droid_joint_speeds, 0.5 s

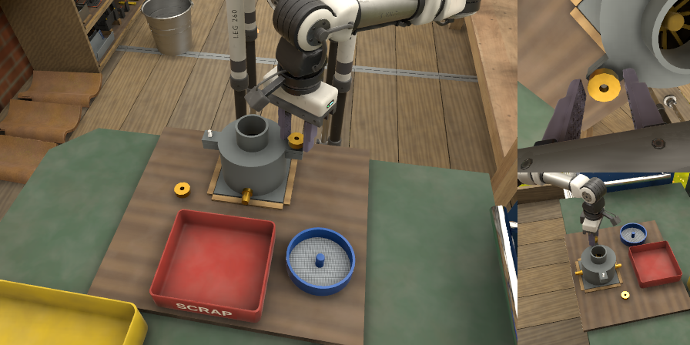R joints -61 104 73 111 70 100 -20, 671 18 128, 0 0 -100, -57 -82 0, 38. Torso joints 500. Camera 1198 7 665, -64 -7 -77, -7 100 -3

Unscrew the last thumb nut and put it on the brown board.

[0.00, -0.01, -0.01, 0.00, 0.00, 0.00, 2.04, 0.66, 0.000]
